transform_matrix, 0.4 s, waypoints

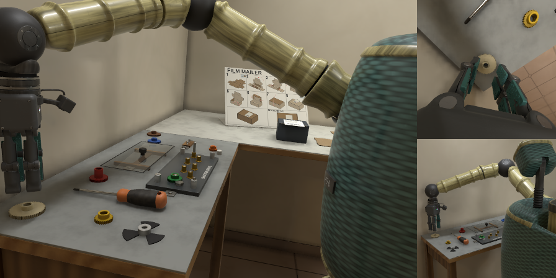R 751 119 69, -1 -1 -100, -48 88 -1, 38. Base. Camera 405 589 293, 7 -97 -25, -99 -9 9
matrix: -0.877 -0.480 -0.006 0.751 -0.480 0.877 -0.011 0.119 0.011 -0.007 -1.000 0.069; gripper: 0.038
base: 0.000 0.000 0.000

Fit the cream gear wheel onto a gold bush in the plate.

matrix: -0.878 -0.479 0.003 0.752 -0.480 0.877 -0.009 0.119 0.002 -0.009 -1.000 0.061; gripper: 0.030
